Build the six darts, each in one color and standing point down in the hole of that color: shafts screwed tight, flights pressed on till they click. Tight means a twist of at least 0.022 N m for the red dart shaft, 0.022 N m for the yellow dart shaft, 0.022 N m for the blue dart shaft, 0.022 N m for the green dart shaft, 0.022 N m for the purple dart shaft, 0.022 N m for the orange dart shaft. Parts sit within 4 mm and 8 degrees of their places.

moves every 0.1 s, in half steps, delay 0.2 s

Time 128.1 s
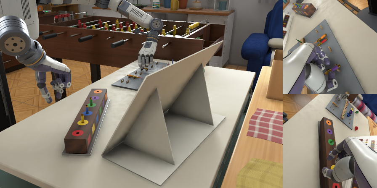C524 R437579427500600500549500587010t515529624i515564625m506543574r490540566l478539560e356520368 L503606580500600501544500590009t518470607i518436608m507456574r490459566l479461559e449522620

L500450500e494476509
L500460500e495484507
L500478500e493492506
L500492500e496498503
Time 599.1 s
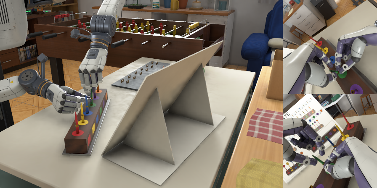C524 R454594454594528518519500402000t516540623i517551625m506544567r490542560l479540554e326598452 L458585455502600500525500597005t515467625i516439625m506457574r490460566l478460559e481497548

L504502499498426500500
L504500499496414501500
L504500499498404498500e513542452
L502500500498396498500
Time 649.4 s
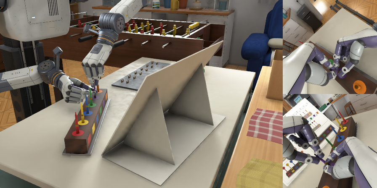C524 R456594470596527497497500400000t515537625i516555626m506545564r490541558l478541553e330594489 L458585469501600500555499584000t516464624i516448626m506455564r490458558l478459552e507507557

L502502500502588500500
L500502498500602500500
L500502498500606500500t499492498i501503498
L500502500500610500500e453508410
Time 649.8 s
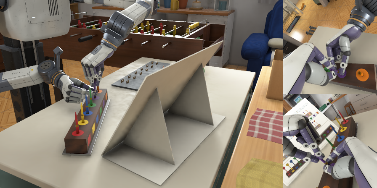C524 R457594470596528497496500400000t515537625i516555626m506545564r490541558l478541553e330594489 L458585469500600500590500543000t516463624i516448626m506455564r490458558l478459552e505524555

L500502500500610500500
L500502500500610500500
L500502500502610498500e437486415
L500500500502612498500
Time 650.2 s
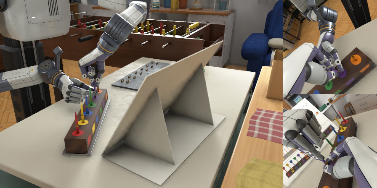C524 R456594470596528497496500400000t515537625i516556626m506545564r490541558l478541553e331594489 L458585469500600499597500477000t516463624i517448626m506455564r490458558l478459552e497527539

L500500498502612498500e439476433
L500502500502610498500
L500500500500610498500
L500500500500588498500e474478473
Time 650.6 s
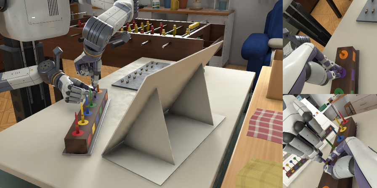C524 R456594470596528497496501400000t515537625i516556626m506545564r490541558l478541553e330594489 L458585470499600499544500410000t515463625i517447626m506455564r490458558l478459552e485525524

L500500498502546498500
hold
L502502500500502500500
hold
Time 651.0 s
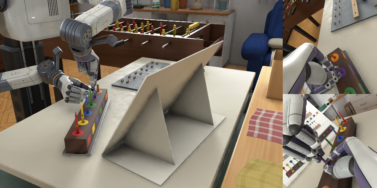C524 R456594470596527497496500400000t515537625i516556626m506545564r490541558l478541553e330594489 L458585470500600500497500400000t515463625i517447626m506455564r490458558l478459552e479521518

L500500498
Lt501496499i500502500
Lt501500500i500499500
Lt500502500i500498500
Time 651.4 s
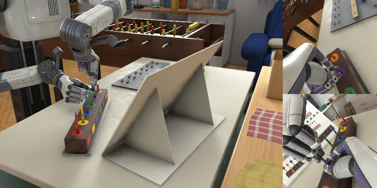C524 R456594470596528497497500400000t515537625i516556626m506545564r490541558l478541553e330594489 L458585470500600500497500400000t515463625i517447626m506455564r490458558l478459552e479520518

Lt500505500i500497500
Lt499508500i499492500m500500502r500500502l500500502
Lt500504500i499492499m500502504r500500503l500502504
Lt499500500i499495499m500502505r500500504l500501503
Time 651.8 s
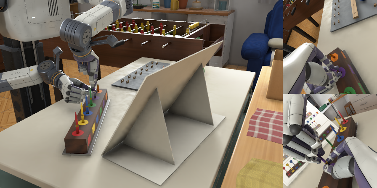C524 R456594470596527497497501400000t515537625i516556626m506545564r490541558l478541553e330594489 L458585470500600499497499400002t515466625i517444626m506455564r490458558l478459552e479520518

Lt500497500i499499500m500500503r500502506l501502503
L500500500500478500500i500501500m500500502r500502504l501501503
L500500500500436500500m500500502r500502503
L502502500500404500500m500500502r500500502e528522525
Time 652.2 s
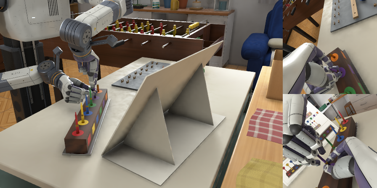C524 R456594470596527497497501400000t515537625i516556626m506545564r490541558l478541553e330594489 L458585470500600499498499400006t515468625i515438626m506457569r490459563l478460556e479520518

L502502500500394502500i500501500m500500502l500500502
Rt499507498i501492497r500501499 L502500500500392502500m500500502e550520553
L500500500500392500500m500500502
L500500500498392500500m500500502e563510577
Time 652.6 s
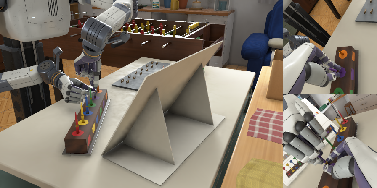C524 R456594470596528497497501400000t515537625i516556626m506545564r490541558l478541553e330594489 L458585469500600500560500420004t515467625i516439626m506457571r490460566l479461559e484524523

L500500500498392500500m500500502
L502498500498392502500m500499502
L502498500498392502500e551500589
L502500502498392500500
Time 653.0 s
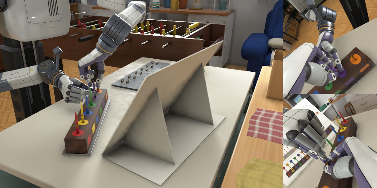C524 R456594470596528497497501400000t515537625i516555625m506545564r490542557l478541553e330594489 L458585469501600500599499484004t515467625i516439626m506457573r490460566l478461560e496527537

L500500502498392500500e541464581
L498500500496404501500e531446559
L500498500498418500500
L500498500498432500500e508440517
